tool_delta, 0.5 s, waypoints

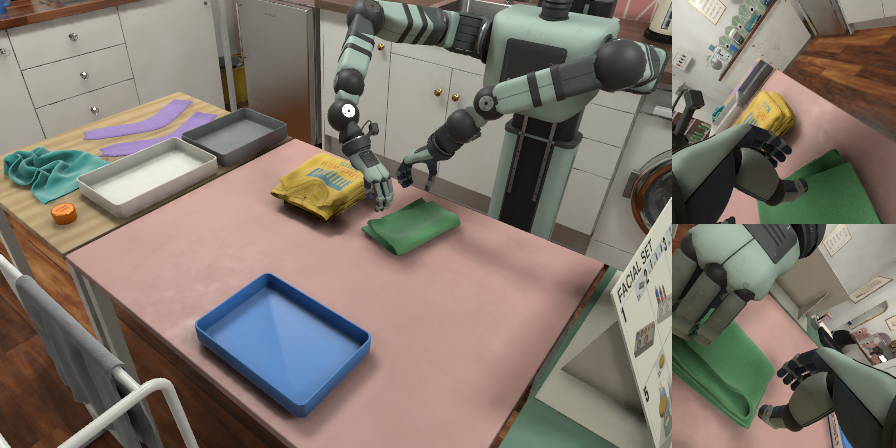R 94 641 962, 6 100 -7, 59 -9 -81, 40, tips 12 13 104, 18 65 105, 3 65 105, -11 66 102. L 197 645 1040, 3 100 -1, 81 -3 -59, 35, tips 12 -16 104, 18 -63 105, 3 -63 106, -11 -64 102. Base. Camera 1534, 0 59 81, 100 0 0

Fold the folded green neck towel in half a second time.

R499505489500500502501t500500500i500500500m500501500r500500500 L496526484504500486505t501502500i500498500m500498500r500498500 B500500500
